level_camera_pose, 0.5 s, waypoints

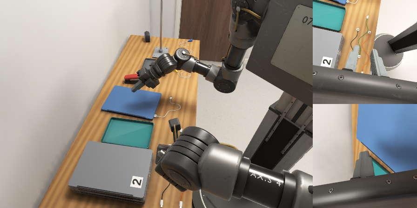R -113 681 764, -76 64 -13, 61 76 21, 0. L 65 546 330, 11 77 63, 99 0 -17, 26. Camera 794, 0 72 70, 100 0 0
R472670441424564487561576521000 L516637333511577563599500483026

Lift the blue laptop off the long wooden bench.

R472678444430571491570571509000 L516636333
